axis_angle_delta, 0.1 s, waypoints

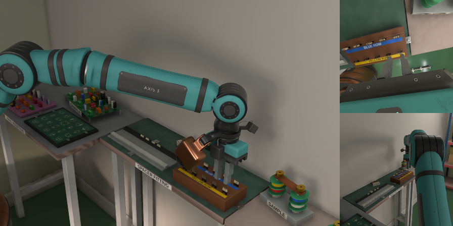R 1031 -86 88, -2 -2 -100, 74 -67 0, 22. Base. Camera 959 -1019 764, -7 88 -46, 100 8 1

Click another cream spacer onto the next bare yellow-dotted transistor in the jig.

position: -6.7 8.5 1.0; rotation: 0.89 0.36 0.28 0.1
base: 0.0 0.0 0.0
